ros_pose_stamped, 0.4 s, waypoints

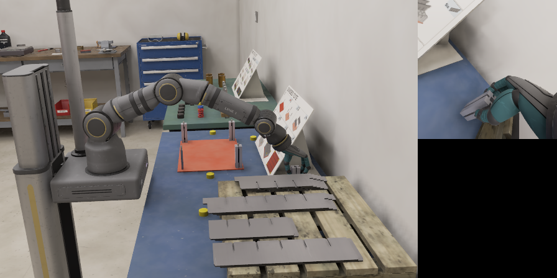R 688 -72 866, 0 0 -100, 100 6 0, 21, tips 13 21 104, 20 55 106, 5 55 105. Base. Camera 378 -1384 1444, 2 95 -32, 100 -3 -3
pose: {position: {x: 0.6884, y: -0.0716, z: 0.8660}, orientation: {x: -0.685, y: -0.728, z: 0.002, w: 0.001}}
gripper: {position: 0.0213}
thumb: {thumb_x: 0.0131, thumb_y: 0.0210, thumb_z: 0.1043}
index: {index_x: 0.0196, index_y: 0.0552, index_z: 0.1055}
middle: {middle_x: 0.0047, middle_y: 0.0548, middle_z: 0.1050}
base: {forward: 0.0000, left: 0.0000, turn_left: 0.000}

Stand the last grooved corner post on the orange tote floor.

pose: {position: {x: 0.6765, y: -0.0639, z: 0.9519}, orientation: {x: -0.642, y: -0.767, z: 0.001, w: 0.000}}
gripper: {position: 0.0071}
thumb: {thumb_x: 0.0141, thumb_y: 0.0340, thumb_z: 0.1011}
index: {index_x: 0.0188, index_y: 0.0495, index_z: 0.1039}
middle: {middle_x: 0.0046, middle_y: 0.0483, middle_z: 0.1028}
base: {forward: -0.0001, left: -0.0002, turn_left: 0.000}
